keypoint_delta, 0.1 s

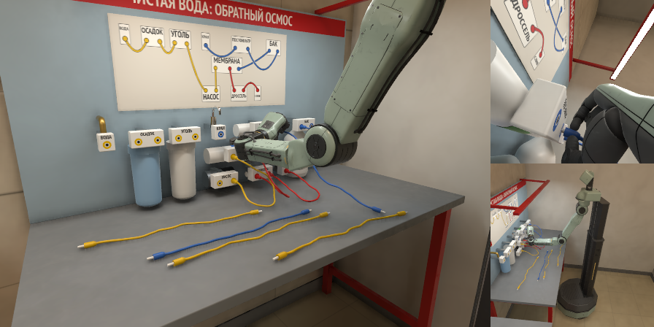R 139 153 1175, 47 37 80, 37 -91 20, 2, tips 21 40 129, 24 69 132, 8 54 76, -13 51 67. Base. Camera 396, 0 24 97, 100 1 0

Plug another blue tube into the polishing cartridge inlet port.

R502500497499504499502496500t500499499i500499500m500500501r500500501
